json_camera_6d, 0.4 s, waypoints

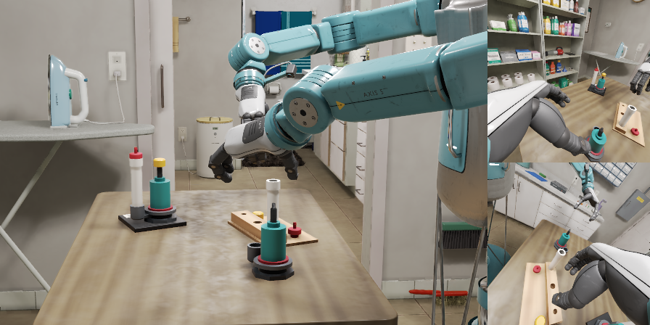R 38 -21 1416, 18 97 16, -21 20 -96, 52, tips 15 13 125, 21 80 126, 4 80 126. L 24 13 1063, 16 56 82, 97 4 -22, 83, tips 15 2 124, 21 -96 126, 4 -96 126. Base. Camera 1136, 0 -98 -20
{"right": {"position": [0.038, -0.021, 1.416], "rotation": [0.961, -0.140, -0.240, -0.210, 0.200, -0.957], "gripper": 0.052, "thumb": [0.015, 0.013, 0.125], "index": [0.021, 0.080, 0.126], "middle": [0.004, 0.080, 0.126]}, "left": {"position": [0.024, 0.013, 1.063], "rotation": [0.159, -0.831, 0.534, 0.974, 0.043, -0.222], "gripper": 0.083, "thumb": [0.015, 0.002, 0.124], "index": [0.021, -0.096, 0.126], "middle": [0.004, -0.096, 0.126]}, "base": [0.000, 0.000, 0.000]}

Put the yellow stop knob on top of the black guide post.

{"right": {"position": [0.028, 0.030, 1.467], "rotation": [0.937, -0.131, 0.324, 0.344, 0.173, -0.923], "gripper": 0.052, "thumb": [0.015, 0.013, 0.125], "index": [0.021, 0.080, 0.126], "middle": [0.004, 0.080, 0.126]}, "left": {"position": [0.024, 0.013, 1.062], "rotation": [0.158, -0.831, 0.534, 0.974, 0.043, -0.222], "gripper": 0.084, "thumb": [0.015, 0.003, 0.124], "index": [0.021, -0.096, 0.126], "middle": [0.004, -0.096, 0.126]}, "base": [-0.001, 0.000, 0.000]}
